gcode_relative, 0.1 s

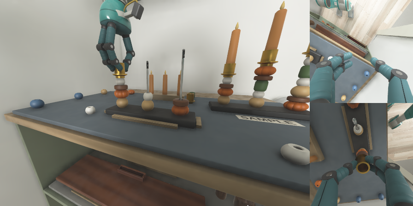R 512 70 156, -1 -1 -100, -85 52 0, 19, tips 0 -17 144, 12 16 146, -12 22 146. L 404 340 188, 0 0 -100, -9 100 0, 42, tips 0 30 146, 12 -29 146, -12 -29 147. Base. Head -4 16. Camera 185 -7 132, 96 -7 -27, -7 -100 0

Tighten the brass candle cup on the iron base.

T1 G91 G1 X-0.7 Y-0.4 Z0.1 A-0.4 B-0.1 C-6.4 S3.7
T2 G91 G1 X0.0 Y0.0 Z0.0 A0.0 B0.0 C0.0 S42.8
